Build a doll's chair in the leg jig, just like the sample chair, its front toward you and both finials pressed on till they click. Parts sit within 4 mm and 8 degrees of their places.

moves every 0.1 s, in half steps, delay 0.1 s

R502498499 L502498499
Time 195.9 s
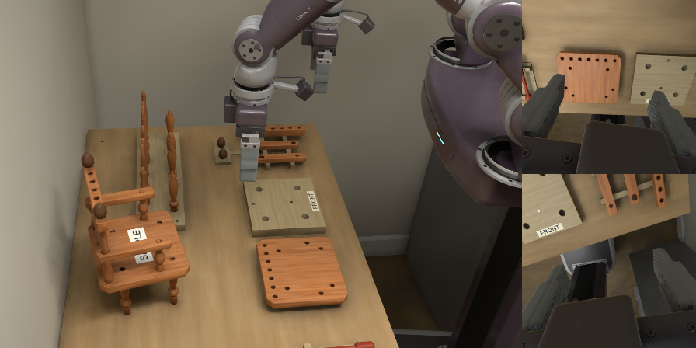C538 R541671561500600500500500600094e575552556 L505669476501600500499500600094e557565467

R502492499 L502492499
R502478499e500482500 L502478499e500482500
R502462499e498464501 L502462499e500464500
R502454499e496456500 L503454501e498456501
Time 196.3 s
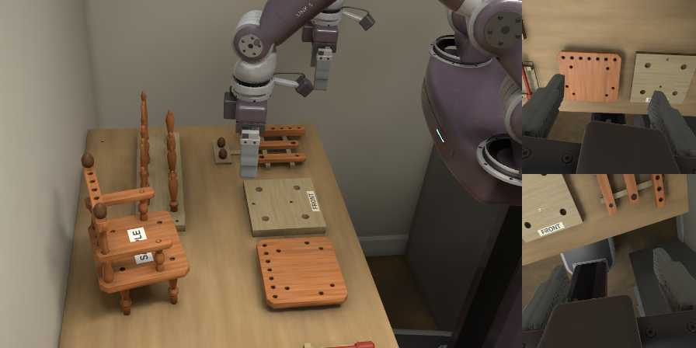C538 R540668561500600500500500600094e575551555 L505665476501600500499500600094e557564467

R502460499e496460500 L504460500e496460500
R502472499e496472500 L502472499e496472500
Re496488500
hold
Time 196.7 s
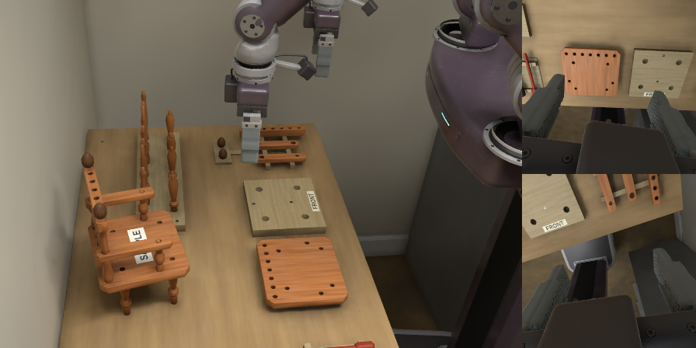C538 R540661561500600500500500600094e575542555 L505659476501600500499500600094e556555467

hold
hold
hold
B500499505
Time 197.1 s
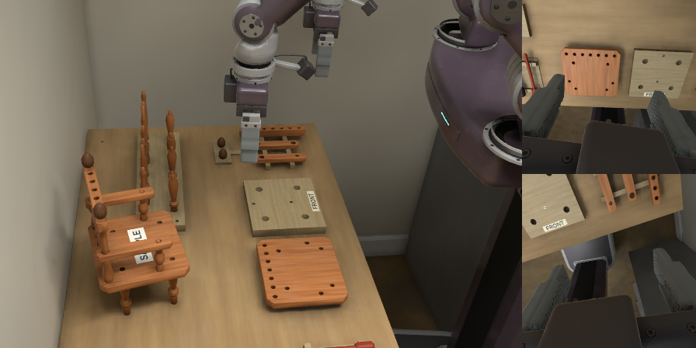C538 R540661561500600500500500600094e575542556 L505659476501600500499500600094e556555467

B501495517
B503491532
B504488545
B505485556
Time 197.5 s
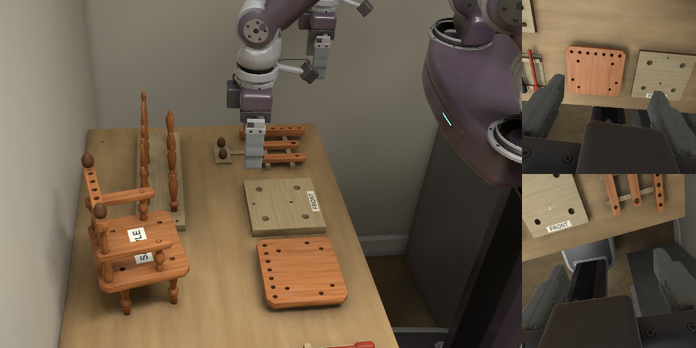C538 R536661557500600500494500600094e572542555 L506659471501600500493500600094e558555465

B506483566
B507481573
B507480577
B507480577
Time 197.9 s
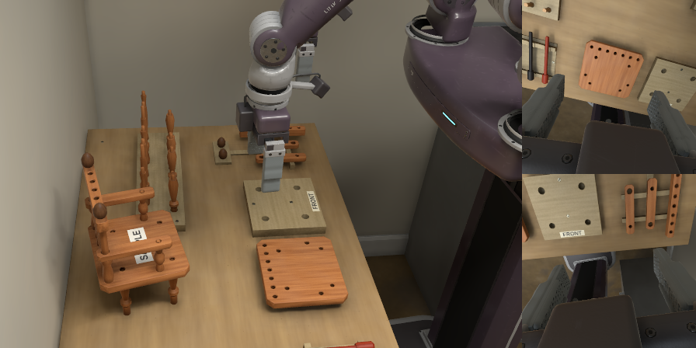C538 R525661546500600500474500597094e561542550 L512659455501600500474500596094e563555460

R503498501 B507480574
B506481569
L503498501 B505484561
B505487551
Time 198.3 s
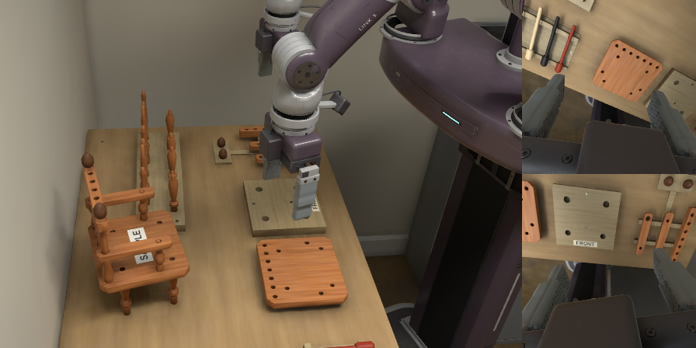C538 R515661532500600500455500589094e549542543 L521659440501600500454500589094e571555455

B503490537
B502494524
hold
hold
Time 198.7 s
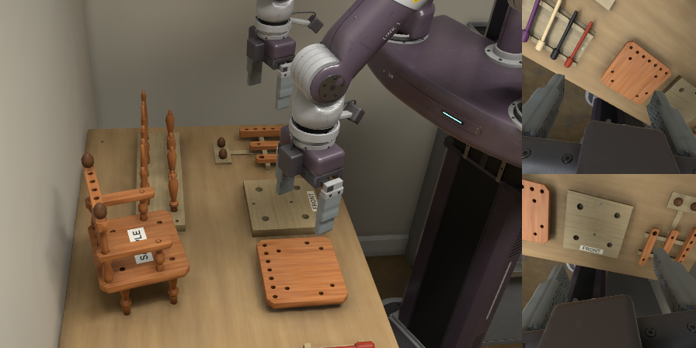C538 R511661524500600500446500584094e543542538 L527659433501600500446500584094e575555453

R501500497500500500460 B500500500
R484514495500504500460
R462532489500510500460
R434554479500518500500
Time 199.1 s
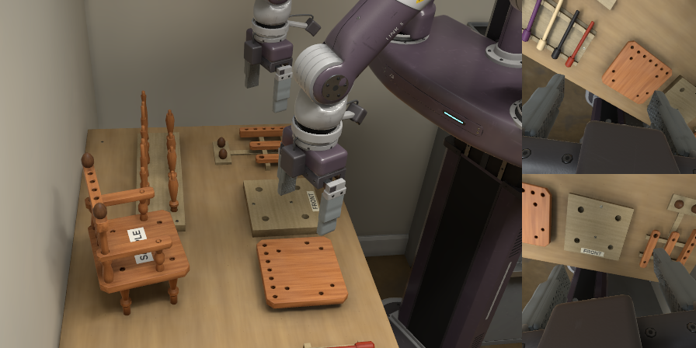C538 R509663523500600500448500585094e541543537 L527658433501600500446500584094e575555453

R414570472501522502500
R405578468499526503464
R402580467499526503500
R403580469499526503500
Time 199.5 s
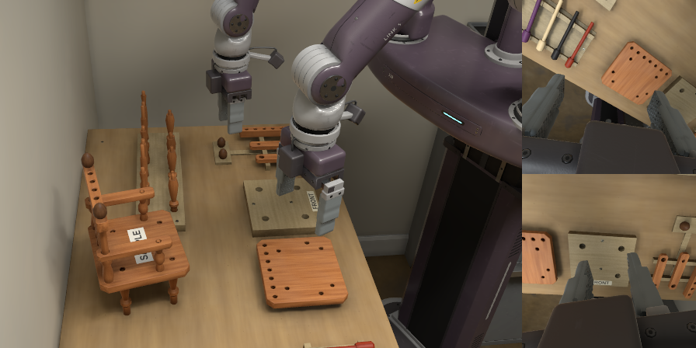C538 R491678517501600500463500593040e525557531 L527659433501600500446500584094e575555453

R403580469499526503500
R412572473499524503500
R423562476499520503500
R445544483498514505500
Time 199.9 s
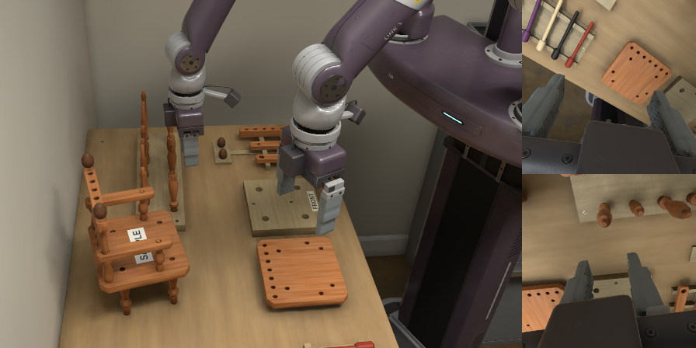C538 R472694512502600501479500598040e512579527 L527659433501600500446500584094e576555453

R465528487498510505500
R483512494
hold
hold
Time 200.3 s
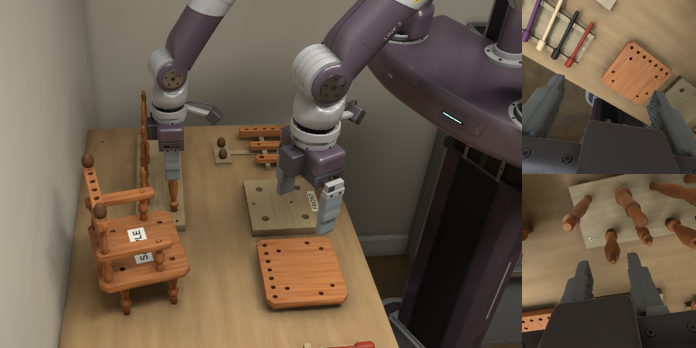C538 R465700510500600500485500599040e508589525 L527659433501600500446500584094e576555453

R503496501500500500500
hold
hold
hold
hold
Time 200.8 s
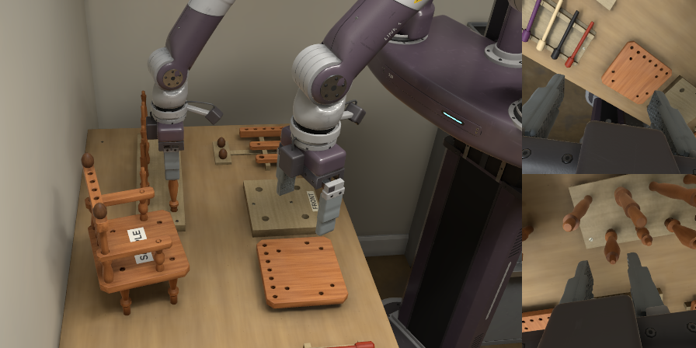C538 R465700510500600500485500599040e508589525 L527659433501600500446500584094e576555453

hold
R504496500
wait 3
R502518503
R503538505
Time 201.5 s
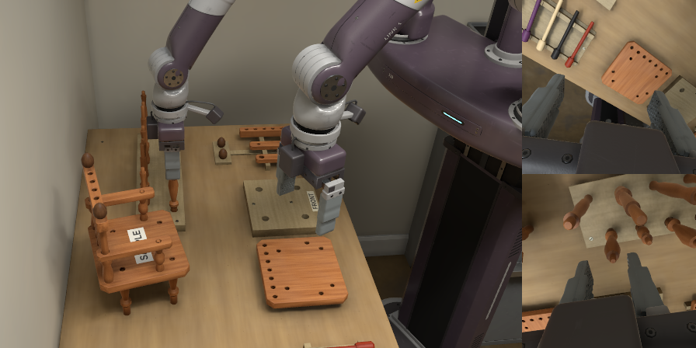C538 R465700510500600500485500599040e508589525 L527659433501600500446500584094e576555453

R504550507
R503546505
R502540503
R503530501500500500460
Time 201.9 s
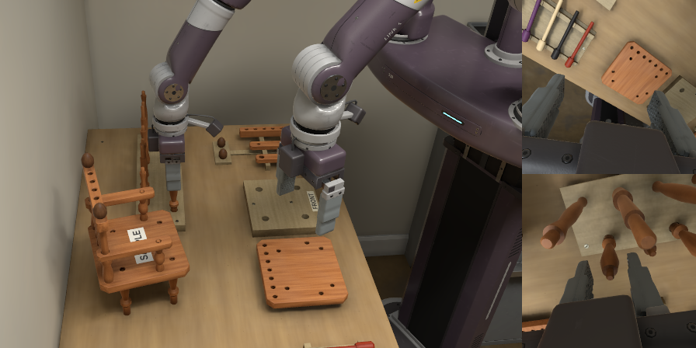C538 R465709511500600500485500599040e506596525 L527659433501600500446500584094e576555453

R502516499
hold
R504504500
R504500500
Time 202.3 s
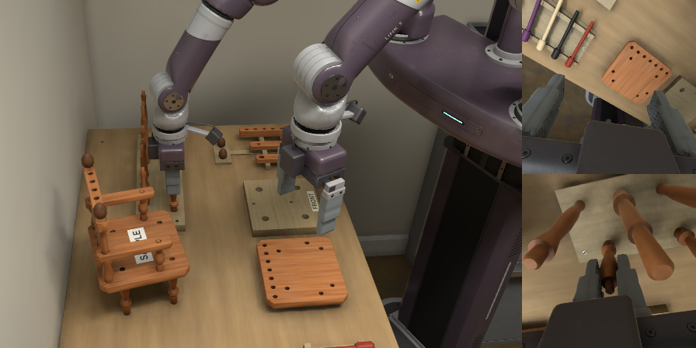C538 R465713511500600500486500599020e506600525 L527658433501600500446500584094e576555453

R504482500
R505460502
R512438500
R528432501
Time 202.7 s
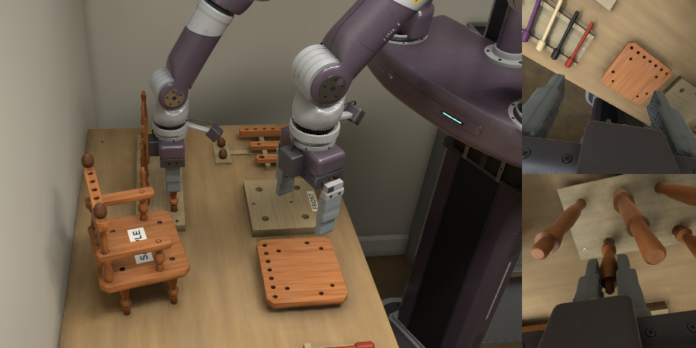C538 R465709511500600500485500599020e506596525 L526659433501600500446500584094e576555453

R556450499500500500500
R587478500
R609496499
R621500499
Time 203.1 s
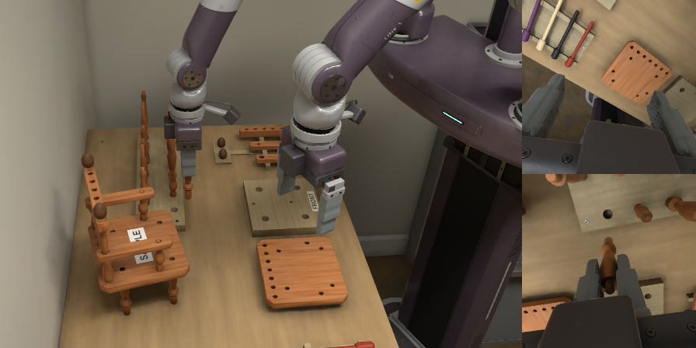C538 R476700510499600500486500599020e511583525 L527659433501600500446500584094e576555453

R627500498
R628502500
R625502499
R625502499
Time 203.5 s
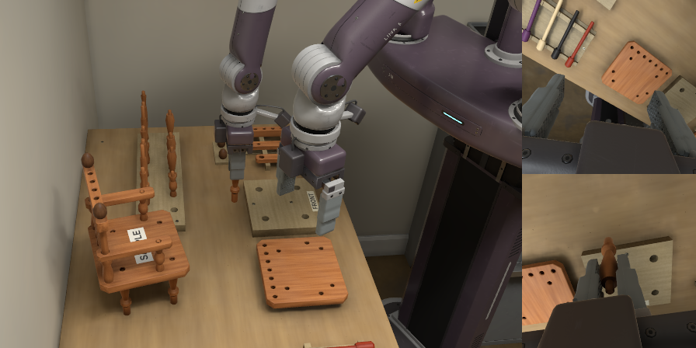C538 R501700510499600500486500599020e520576519 L527659433501600500446500584094e576555453

R621502499e541492454 Le499504498
R613504502
R594512501
R572520499
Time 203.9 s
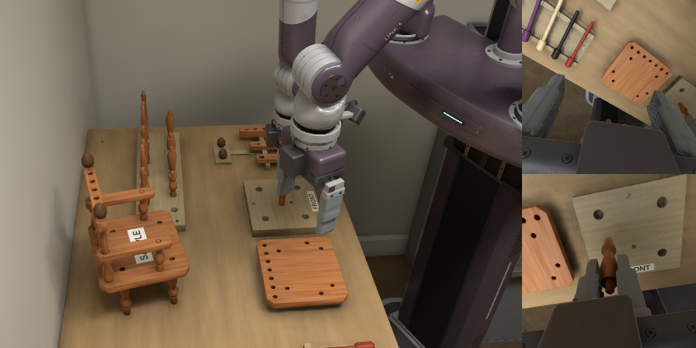C538 R526701509500600500486500599020e529574511 L527659433501600500446500584094e576555453

R547526502
R523526501500500500500
R507516501
hold
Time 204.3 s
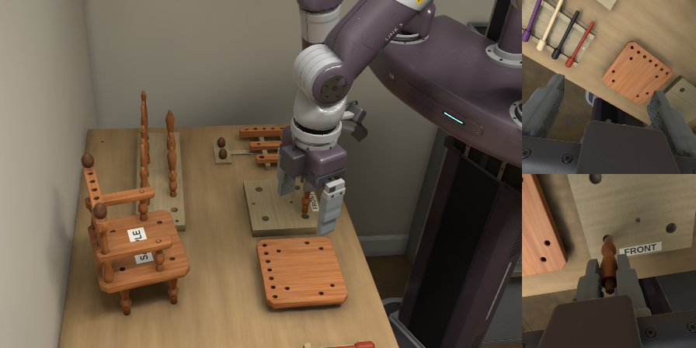C538 R536706509500600500486500599020e533579504 L527659433501600500446500584094e576555453

hold
R503500501
hold
R503504501
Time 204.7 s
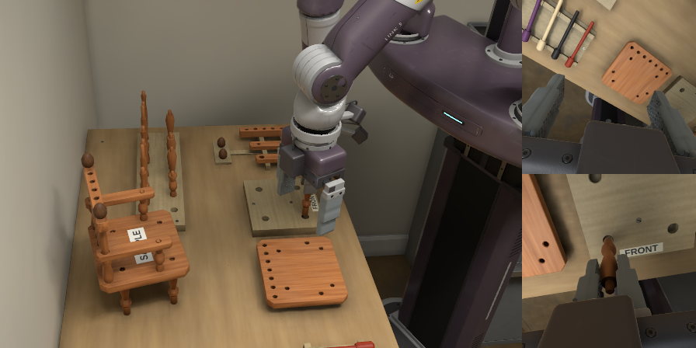C538 R536707509500600500486500599020e533580504 L527659433501600500446500584094e576555453

R503506501
R503510501
R502510499
R502510499
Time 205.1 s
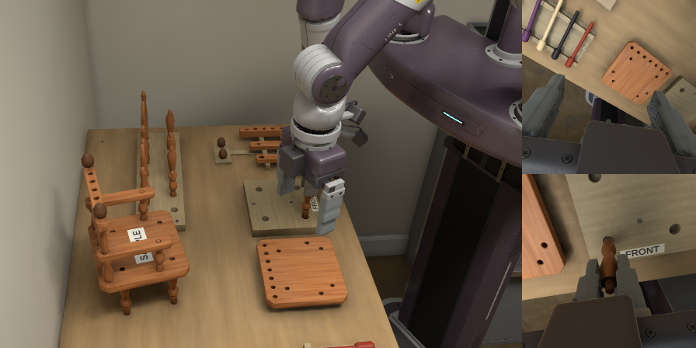C538 R536709509500600500486500599020e533581503 L527659433501600500446500584094e576555453

R503510501
R503510501
R501510502
R501510502
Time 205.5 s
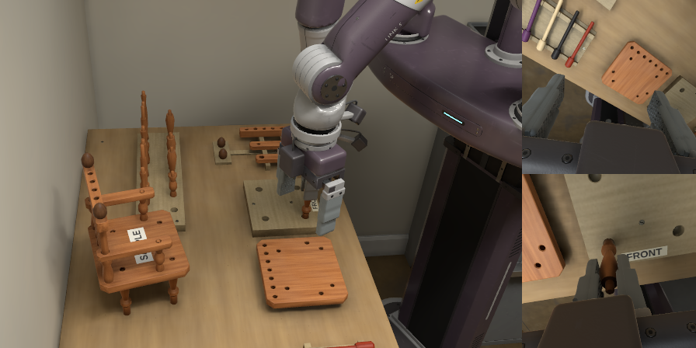C538 R537711509500600501486499599020e533584503 L527659433501600500446500584094e576555453

R501508502
R503504501
R503498501
hold
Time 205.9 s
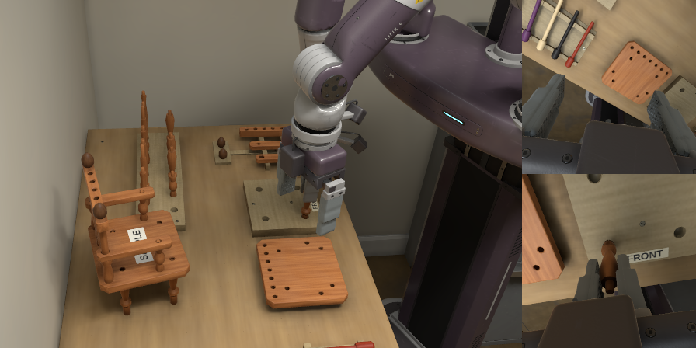C538 R537712509500600501486499599020e532585502 L527659433501600500446500584094e576555453

hold
hold
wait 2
R501500502
R499504503
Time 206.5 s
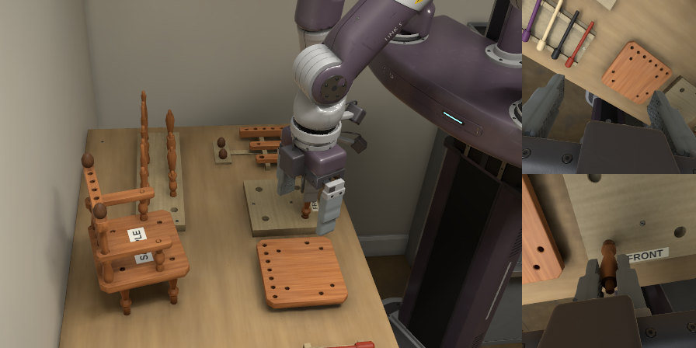C538 R537712509500600500486500599020e532585502 L527659433501600500446500584094e576555453

hold
R501498502
hold
hold
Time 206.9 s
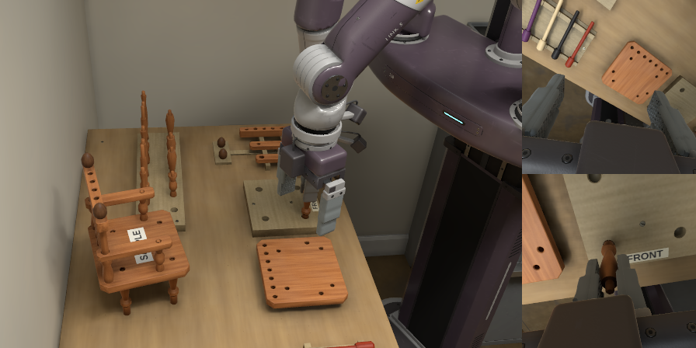C538 R537712509500600500486500599020e532585503 L527659433501600500446500584094e576555453

hold
hold
hold
R503490501
R502480499
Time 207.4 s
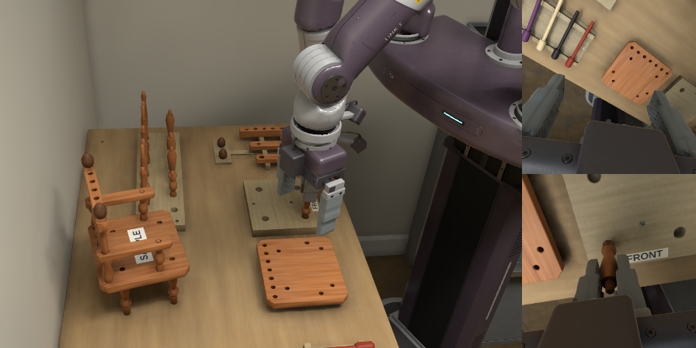C538 R537712509500600500486500599020e532585502 L527659433501600500446500584094e576555453

R500478500
R500480500
R501488502
R501494502
